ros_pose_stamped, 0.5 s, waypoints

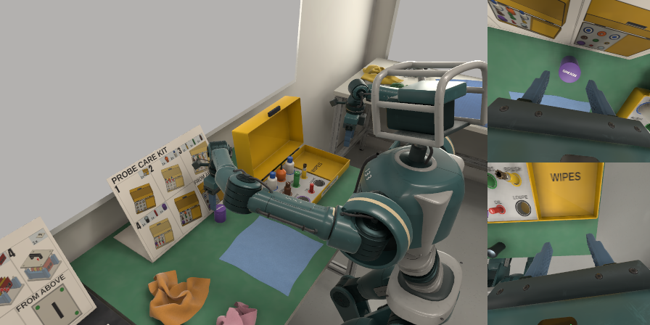R 336 -366 984, 2 -1 -100, 20 -98 1, 61. L 577 132 886, 1 -1 -100, 0 -100 1, 65. Base. Camera -109 931 1753, 49 -67 -56, -81 -59 0
right_pose: {position: {x: 0.3360, y: -0.3658, z: 0.9838}, orientation: {x: 0.995, y: 0.099, z: 0.008, w: 0.006}}
right_gripper: {position: 0.0606}
left_pose: {position: {x: 0.5769, y: 0.1320, z: 0.8863}, orientation: {x: 1.000, y: -0.002, z: 0.005, w: 0.003}}
left_gripper: {position: 0.0649}
base: {forward: 0.0000, left: 0.0000, turn_left: 0.000}

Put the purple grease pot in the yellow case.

right_pose: {position: {x: 0.3360, y: -0.3659, z: 0.9837}, orientation: {x: 0.995, y: 0.099, z: 0.008, w: 0.006}}
left_pose: {position: {x: 0.5792, y: 0.1307, z: 0.8666}, orientation: {x: 1.000, y: -0.001, z: 0.003, w: 0.000}}
left_gripper: {position: 0.0619}
